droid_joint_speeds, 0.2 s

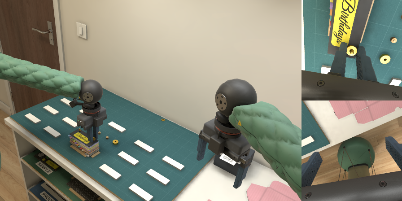R joints 107 39 -84 113 -71 99 -104, 651 -86 1091, 0 0 -100, 0 -100 0, 110. L joints -36 106 31 125 97 -77 -35, 584 446 881, 0 0 -100, 98 20 0, 17. Torso joints 525. Camera 144 -369 1606, 58 64 -51, 77 -64 6

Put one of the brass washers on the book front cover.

[0.00, 0.00, 0.00, 0.00, 0.00, 0.00, 0.00, 0.00, 0.00, -0.01, 0.00, 0.00, 0.01, 0.00, -0.01, 0.69, 0.000]
